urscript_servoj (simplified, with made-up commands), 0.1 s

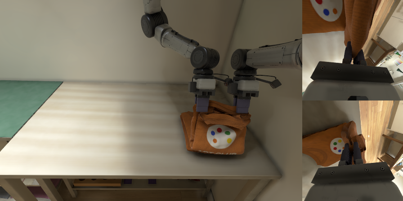R joints 41 23 -98 88 43 -93 -86, 327 -147 964, -10 -44 -89, -23 -86 45, 9. L joints 9 10 -74 93 27 -63 55, 189 -112 964, -11 -44 -89, -22 -87 45, 8. Torso joints 765. Base. Camera -104 -504 1308, 21 79 -57, 97 -24 3
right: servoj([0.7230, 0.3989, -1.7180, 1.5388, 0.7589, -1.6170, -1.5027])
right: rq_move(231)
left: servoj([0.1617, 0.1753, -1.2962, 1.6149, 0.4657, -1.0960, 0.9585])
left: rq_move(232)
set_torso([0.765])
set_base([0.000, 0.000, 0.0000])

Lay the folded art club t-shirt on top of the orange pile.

right: servoj([0.7175, 0.3555, -1.7170, 1.4863, 0.7628, -1.6178, -1.5092])
right: rq_move(241)
left: servoj([0.1635, 0.2061, -1.2917, 1.6162, 0.4907, -1.0642, 0.9265])
left: rq_move(243)
